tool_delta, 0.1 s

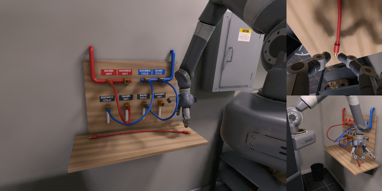R 259 358 772, 11 99 -7, 13 5 99, 16, tips 0 -21 176, 30 125 157, 0 18 178, -30 125 157. Camera 435, 1 25 97, 100 -3 0

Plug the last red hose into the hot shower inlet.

R502501504500500501499t500500501i500500500m500500500r500499500
